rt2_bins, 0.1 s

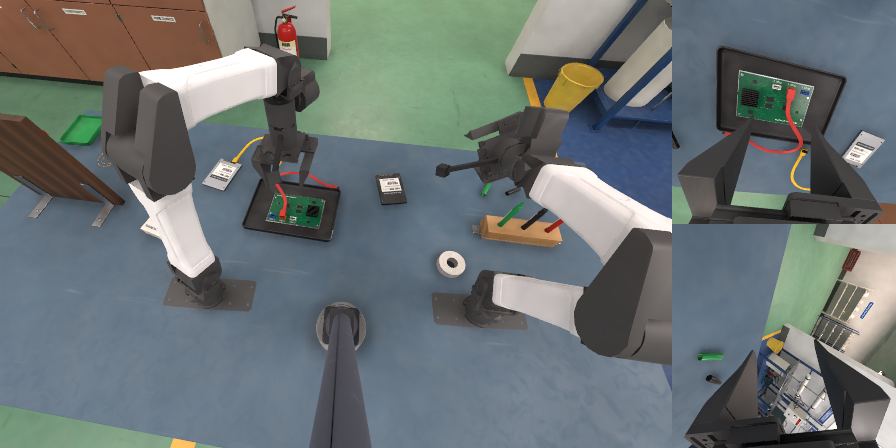R 410 -292 980, 84 -9 -54, 52 45 73, 75. L 291 150 960, -10 3 -99, 9 100 2, 75. Camera -94 4 1478, 49 3 -87, 7 -100 0

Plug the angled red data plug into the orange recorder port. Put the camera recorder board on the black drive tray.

0 128 128 128 128 128 128 0 128 132 132 127 125 129 0
